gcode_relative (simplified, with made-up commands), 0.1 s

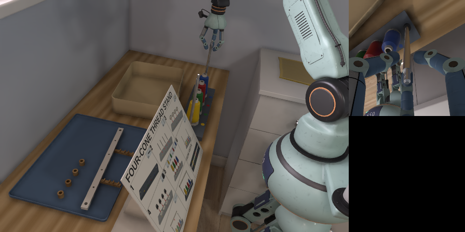R 383 -458 248, 0 0 -100, -89 -45 0, 24, tips 0 -20 147, 17 9 146, -17 11 146. Base. Camera 291 730 751, 14 -78 -61, -96 -25 10

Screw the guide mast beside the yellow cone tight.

G91 G1 X-0.4 Y0.4 Z15.1 A0.0 B0.0 C1.0 S25.7
